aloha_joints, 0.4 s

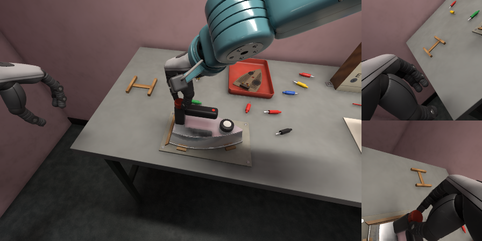R joints 148 23 -123 120 80 -45 76, 500 -36 928, -2 0 -100, 90 44 -2, 11, tips 15 29 124, 15 64 125, 7 45 62. L joints 99 71 -66 132 76 -78 42, 485 245 940, 0 0 -100, -94 33 0, 38, tips 15 -20 124, 23 -73 125, 6 -73 126. Torso joints 163. Base. Camera 211 -8 1209, 63 -7 -77, -10 -99 0
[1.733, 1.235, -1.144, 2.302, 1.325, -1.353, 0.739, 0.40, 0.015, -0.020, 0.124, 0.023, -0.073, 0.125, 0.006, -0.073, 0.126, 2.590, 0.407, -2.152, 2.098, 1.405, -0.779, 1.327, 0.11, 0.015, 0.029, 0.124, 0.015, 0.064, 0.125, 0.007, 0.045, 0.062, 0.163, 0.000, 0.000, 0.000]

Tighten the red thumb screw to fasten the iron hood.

[1.737, 1.234, -1.142, 2.302, 1.328, -1.356, 0.740, 0.40, 0.015, -0.020, 0.124, 0.023, -0.073, 0.125, 0.005, -0.073, 0.126, 2.542, 0.151, -2.029, 1.960, 1.548, -1.351, 2.126, 0.00, 0.016, 0.042, 0.120, 0.018, 0.048, 0.120, 0.006, 0.045, 0.063, 0.162, 0.000, 0.000, 0.000]
